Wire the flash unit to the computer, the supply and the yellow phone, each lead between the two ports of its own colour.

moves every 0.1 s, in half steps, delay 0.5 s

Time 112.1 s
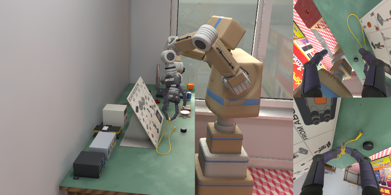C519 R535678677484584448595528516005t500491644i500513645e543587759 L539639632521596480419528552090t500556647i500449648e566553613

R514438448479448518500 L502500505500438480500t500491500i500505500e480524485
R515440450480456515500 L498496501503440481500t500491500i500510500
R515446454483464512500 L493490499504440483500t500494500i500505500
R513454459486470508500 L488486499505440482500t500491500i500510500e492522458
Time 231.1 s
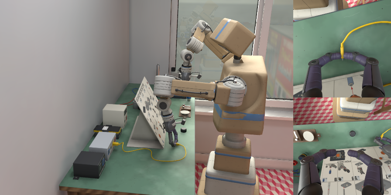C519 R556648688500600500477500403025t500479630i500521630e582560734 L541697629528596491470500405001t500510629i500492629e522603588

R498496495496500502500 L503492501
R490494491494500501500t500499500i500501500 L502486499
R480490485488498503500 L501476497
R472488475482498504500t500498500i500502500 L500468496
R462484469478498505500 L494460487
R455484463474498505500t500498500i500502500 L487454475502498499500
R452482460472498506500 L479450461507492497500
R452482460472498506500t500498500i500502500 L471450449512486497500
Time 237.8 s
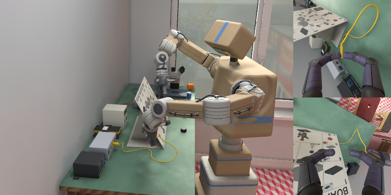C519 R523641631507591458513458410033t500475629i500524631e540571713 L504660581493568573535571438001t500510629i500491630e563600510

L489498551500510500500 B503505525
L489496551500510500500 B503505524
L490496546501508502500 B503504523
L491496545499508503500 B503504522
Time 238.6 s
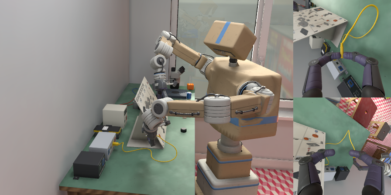C519 R523641613513591460526458413033t500475629i500524631e528571697 L504660581494567574534571438001t500510629i500491630e564600513

L492498536500508500500 B502503518
L493498534500506500500 B502503517
L493496534500506500500 B502503516
L495496533501506502500 B502503515
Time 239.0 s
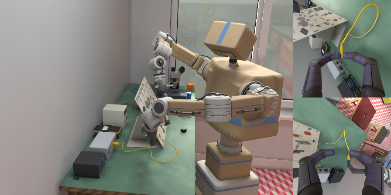C519 R523641606516591461531458415033t500475629i500524631e523571689 L504660581493568573534571438001t500510629i500491630e565600515

L496496530501506502500 B502503514
L496498526500504500500 B502503513
L495498524500504500500 B502502512
L496498521498504501500 B501502510
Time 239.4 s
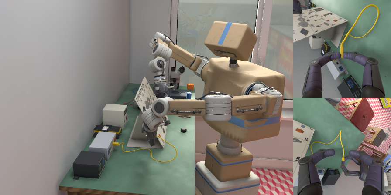C519 R524641600518591462536458417033t500475629i500524631e519571683 L504660581494568573534571438001t500510629i500491630e566600518

L497496519498504501500 B501502509
L501496517 B501501508
L501498513500502500500 B501501507
L500498511 B500501505
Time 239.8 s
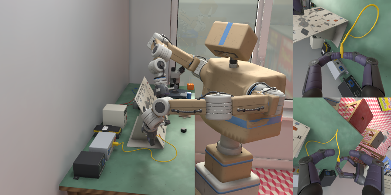C519 R525641595519591463539458418033t500475629i500524631e517571677 L504660581493567574534571438001t500509629i500491630e567600519

L501498508 B500501503
B500500502
L502498504
hold
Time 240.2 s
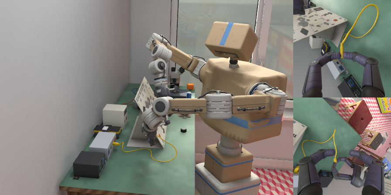C519 R526641592521591463541458419033t500475629i500524631e515571674 L504660581493568573534571438001t500509629i500491630e567600521

hold
hold
hold
hold
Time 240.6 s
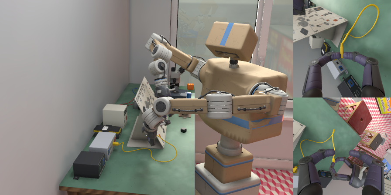C519 R527641590521591463542458420033t500475629i500524631e515571672 L504660581493568573534571438001t500509629i500491630e568600521

R493494503495500498500 L511490500
R483492505489498494500 L518482496500498500500
R469488509483496490500 L524474494500496500500
R460486509477496486500 L528468494500496500500
R454488505470496482500 L530466493500496500500
R452492501468496481500 L530468493500496500500
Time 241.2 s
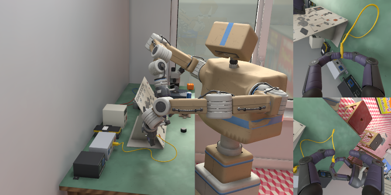C519 R526641590521591463542458420033t500475629i500524631e514571672 L504660581493568573534571438001t500509629i500491630e568600522

R459498496471496484500 L525474493
R470504491477496486500 L520478496502498499500
R485510487483496490500 L514486496
R499514483489498494500 L506494499500500500500
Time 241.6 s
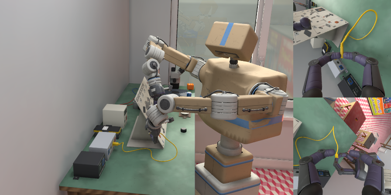C519 R522640591526586456541448425033t500475629i500524631e511576680 L507657580491568573535571439001t500509629i500491630e572598516

R506512484
R509508490
hold
hold
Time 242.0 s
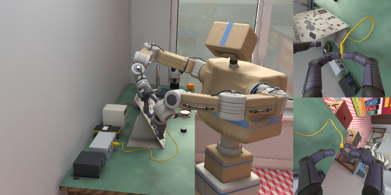C519 R512638590538570440536429439033t500475629i500524631e506587687 L512651579489568573537571440001t500509629i500491630e577596510

R503498501
hold
hold
hold
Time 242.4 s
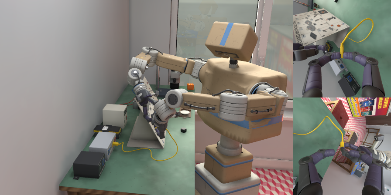C519 R511641587542564436534424445033t500475629i500524631e505591686 L513650578489568573537571440001t500509629i500491630e577596510

L504498498
R504496500 L505498498
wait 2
R503498501
hold
R504500498
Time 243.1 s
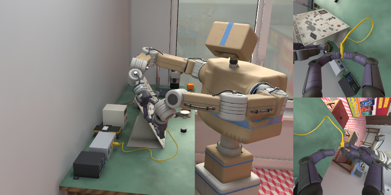C519 R512642586542565436534424445033t500475629i500524631e505591686 L513650578489568573537571440001t500509629i500491630e577596510

R507504495
R510510489t500501501i500499500
R516516482
R518520477500502500500t500502500i500498499
R519522474t500505498i500494497
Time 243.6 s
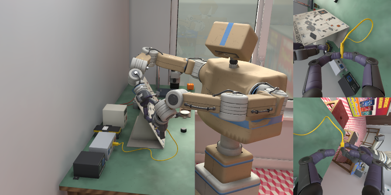C519 R512642586542565436534424445033t500475629i500524631e505591686 L513650578489568573537571440001t500509629i500491630e577596510

R520522476t500502499i500497499
R517518479t500504498i500493498
R511512486t500498501i500502502
R508508492
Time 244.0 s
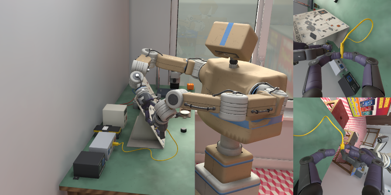C519 R514645583542565436534424445031t500476630i500524631e505592684 L513650578489568573537571440001t500509629i500491630e577596510

R505504496
hold
hold
hold
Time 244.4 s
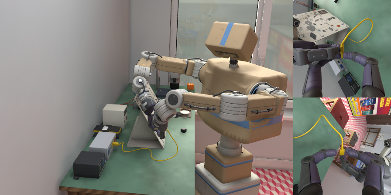C519 R517649578541565436533424445024t500479629i500520629e504595679 L513650578489568573537571440001t500509629i500491630e577596510

hold
R503498501t500506500i500495500
hold
Ri500495500
Rt500503500i500495500
Ri500495500
Rt500502500i500495500
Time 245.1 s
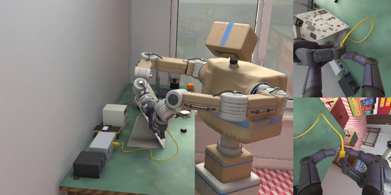C519 R518651577541565436533424445028t500477630i500522631e504596678 L513650578489568573537571440001t500509629i500491630e577596510

Rt500503500i500495500
Rt500504500i500498500
Rt500504500i500500499
Rt500499500i500499499
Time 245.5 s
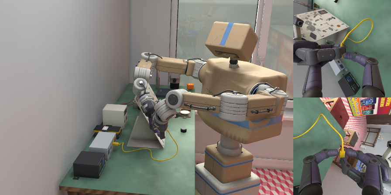C519 R518651577541565436533424445018t500483630i500517631e504597678 L513650578489568573537571440001t500509629i500491630e577596510

Rt500506495i500486492
Rt500514489i500474482
Rt500520485i500469474
Ri500471476
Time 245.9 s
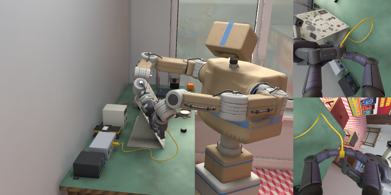C519 R518651577541565436533424445011t500485630i500513631e504596678 L513650578489568573537571440001t500510629i500491630e577596510

Ri500471477
Rt500519487
hold
hold
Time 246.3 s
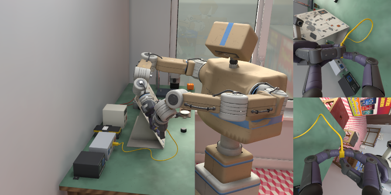C519 R518651577541565436533424445007t500487629i500511630e504597678 L513650578489568573537571440001t500509629i500491630e577596510

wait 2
Lt500495496i500507497
Lt500501500i500501500
Lt500502500i500498500
Lt500504500i500496500
Lt500506500i500493500
Li500493500
hold
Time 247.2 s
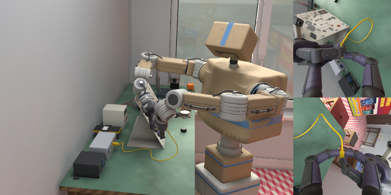C519 R518651577541565436533424445005t500488629i500510629e504597678 L513650578489568573537571440001t500510629i500491630e577596510

Li500498500
hold
hold
hold
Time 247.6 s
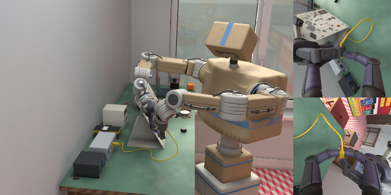C519 R518651577541565436533424445005t500488628i500510629e504597678 L513650578489568573537571440011t500515630i500486630e577596510

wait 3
L500498500t500502500i500498500
L497498499
L493496494
L493492488
L492486482
R502496504 L493478475
R492494508501502502500 L494470467
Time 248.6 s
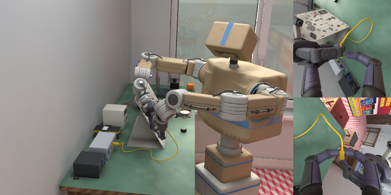C519 R518651577541565436533424445005t500488628i500510629e504597678 L513650578489568573537571440017t500517630i500483630e577596510

R481490511503502503500 L497466462
R464486518506504504500e504474500 L500464461
R450480524509506505500 L503464462
R432472534511508506500 L507468466
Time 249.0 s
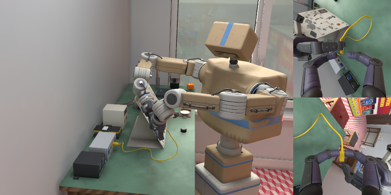C519 R518651577541565436533424445005t500488628i500510629e504597678 L512649576489568573537571440021t500519630i500481630e577595511

R417470541514510507500 L507472475
R405466548515512509500 L505478482
R401468552517514508500 L504486489
R405476557518516507500 L505492496
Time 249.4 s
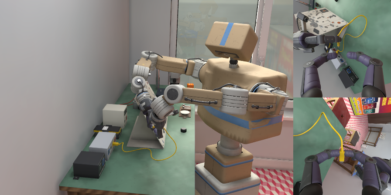C519 R514649579539567436533425442005t500488628i500510629e505594679 L510643567489567573537571440021t500519630i500481630e578590511

R412488563521516508500
R422506571524516509500
R436522578526516508500
R448538586527518506500
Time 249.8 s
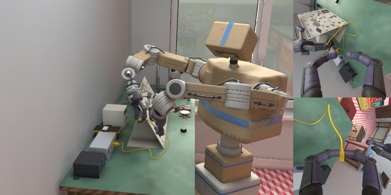C519 R496644587531574440532433434005t500488628i500510629e507586679 L510637561489567573537571440021t500519630i500481630e579586511

R457552591527520506500
R465562594528520505500
R472564595530520504500
R486568593530520504500e488530507
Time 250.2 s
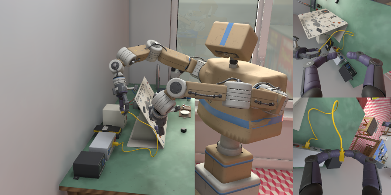C519 R478642598522582447528443423005t500488628i500510629e509580675 L511636560489568573537571440021t500519630i500481630e580586511

R503566586529520502500e486534517
R522568584531522502500
R536564576530522500500
R549566566530520498500
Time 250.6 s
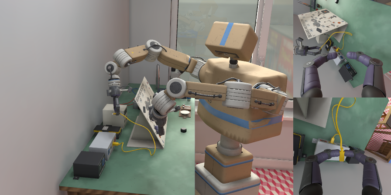C519 R467651616513591461519459411005t500488628i500510629e509581677 L511636560489568573537571440021t500519630i500481630e580586511

R552564554525516498500
R548558540521514497500
R541552530516512497500
R530540519510506498500
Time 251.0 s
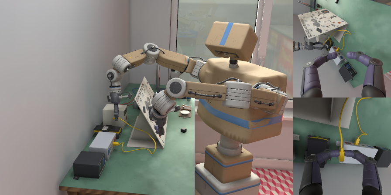C519 R464666636507598479505479402005t500488628i500510629e506586683 L511636561489568573537571440021t500519630i500481630e580586511

R520532511506504499500
R511520504
R505512502
R503504501
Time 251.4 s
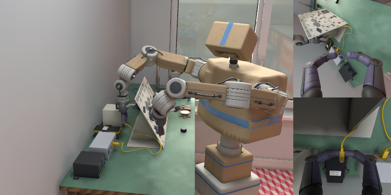C519 R473680649506600498492498400005t500488628i500510629e505591688 L511636561489568573537571440021t500519630i500481630e580586511

hold
hold
hold
hold
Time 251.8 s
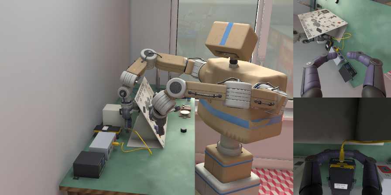C519 R478689653507600504487505401005t500488628i500510629e504595689 L511636561489568573537571440021t500519630i500481630e580586511

hold
hold
hold
hold
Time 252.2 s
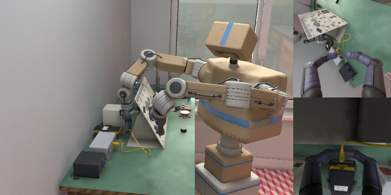C519 R478690653507600504487505401005t500488628i500510629e504596689 L511636561489568573537571440021t500519630i500481630e580586511

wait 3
R500496500
R498496501497500499500
R494498501496500500500
R492498501496500500500
R492498501496502500500
R492498501
R492496501
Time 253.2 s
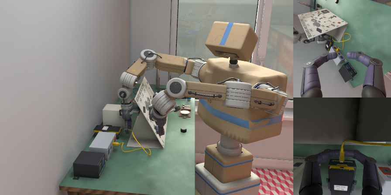C519 R478690653507600504487505401005t500488628i500510629e504596689 L511636561489568573537571440021t500519630i500481630e580586511

R492496501
R492498501
R493498503
R495496502
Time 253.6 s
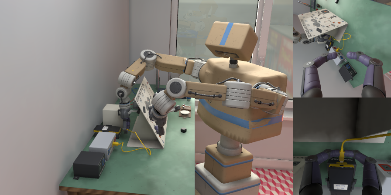C519 R476690653508600501486502401005t500488628i500510629e504596689 L511636561489568573537571440021t500519630i500481630e580586511

R492496501
R490498502498500501500
R488498503
R486496504
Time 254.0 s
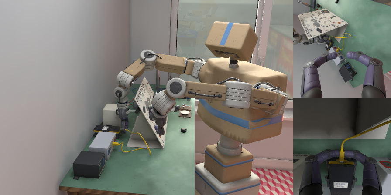C519 R474690653508600501486502401005t500488628i500510629e504597688 L511636561489568573537571440021t500519630i500481630e580586511

R484496503
R484496503
hold
R495496502500500500500
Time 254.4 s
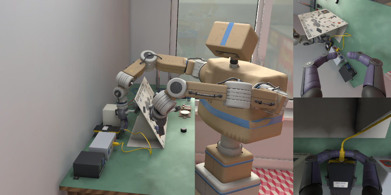C519 R473690653508600500486501401005t500488629i500510629e504597687 L511636560489568573537571440021t500519630i500481630e579586511

R497496503
hold
hold
R499496503
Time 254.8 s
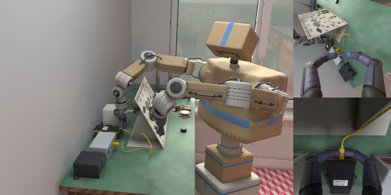C519 R471690654508600500486501401005t500488628i500510629e504597686 L511637560489568573537571440021t500519630i500481630e579586511

R501496502
R503496501
R504496500
R505496502
hold
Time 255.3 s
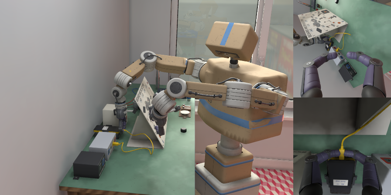C519 R471690654508600500486501401005t500488628i500510629e504597686 L511636560489568573537571440021t500519630i500481630e579586511

R507496501
hold
R503496501
hold
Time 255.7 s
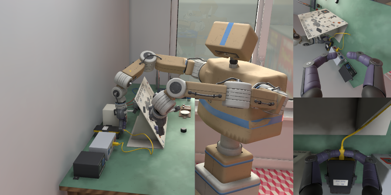C519 R471690654508600500486501401005t500488628i500510629e504597687 L511636561489568573537571440021t500519630i500481630e579586511

hold
hold
hold
hold
R504498500
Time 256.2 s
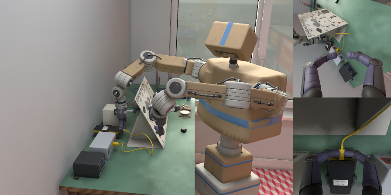C519 R471690654508600500486501401005t500488628i500510629e504597687 L511636561489568573537571440021t500519630i500481630e580586511

R507498501
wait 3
R504496500
hold
hold
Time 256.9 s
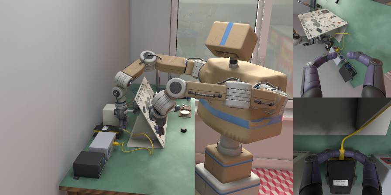C519 R471690654508600500486501401005t500488628i500510629e504597687 L511636561489568573537571440021t500519630i500481630e580586511

hold
Rt500512492i500480487
Rt500502499i500495499
Rt500498500i500501500
Rt500496500i500503500
Rt500492500i500508499
Rt500491502i500510500
Rt500495501
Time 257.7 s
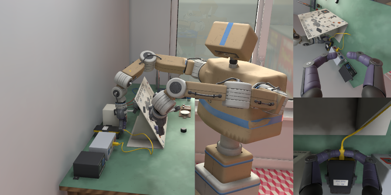C519 R471690654508600500486501401005t500488629i500510629e504597687 L511636561489568573537571440021t500519630i500481630e580586511

Ri500504501
hold
Ri500499500
R503496501
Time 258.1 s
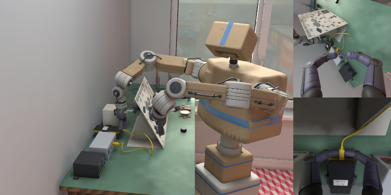C519 R471690654508600500486501401013t500484629i500514630e504597687 L511636561489568573537571440021t500519630i500481630e580586511

R504492500
R504484500
R505472502500498500500
R503462503500494500500
R502448504501488502500
